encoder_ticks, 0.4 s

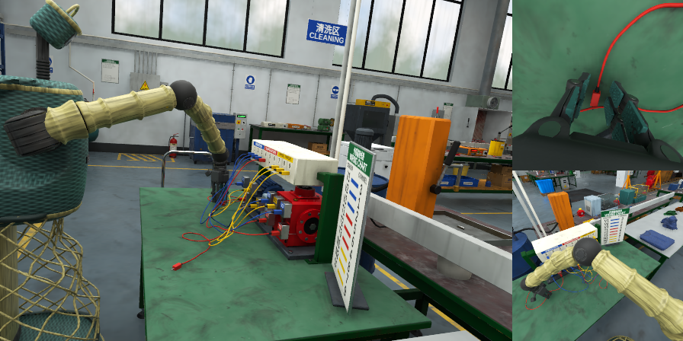R joints 112 -15 39 70 -46 -55 118, 790 236 30, 5 -8 -100, 85 53 0, 36. Torso joints 580. Base. Camera 390 -1522 533, 31 93 -18, 95 -29 10
3327,1877,2492,2848,1528,1425,3393,36,580,0,0,2048

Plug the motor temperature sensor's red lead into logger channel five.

3321,1879,2494,2853,1514,1434,3348,36,580,0,0,2048
